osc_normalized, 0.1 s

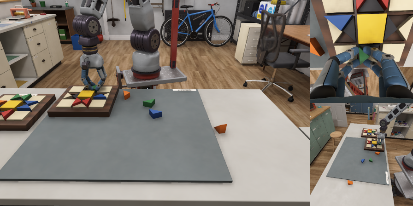R 550 -285 56, 0 -1 -100, -28 -96 1, 8, tips 18 -12 146, 18 12 146, -18 12 146, -18 -12 146. Camera 1404 -242 443, -83 22 -50, 26 97 0

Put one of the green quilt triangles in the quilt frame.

[0.000, 0.000, 0.000, 0.000, 0.000, 0.000, 0.85, 0.000, -0.006, 0.001, 0.000, 0.006, 0.002, 0.000, 0.000, 0.000, 0.000, -0.006, 0.002]
